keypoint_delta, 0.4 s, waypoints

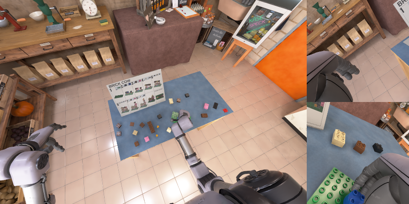R 217 813 285, 0 100 1, 31 -1 95, 23, tips 15 28 124, 22 66 125, 5 66 125, -12 42 56, -28 40 51. L -456 535 80, 0 100 0, 39 0 -92, 96, tips 15 12 123, 26 -105 124, 5 -106 125, -16 -106 122, -40 -102 103. Base. Head -23 62. Camera 843, 0 88 47, 100 0 0

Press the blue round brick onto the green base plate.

R500507498505501514495501486t505532487i499484495m500484494r500501499l500501500 L500500500 B500500500 E501500
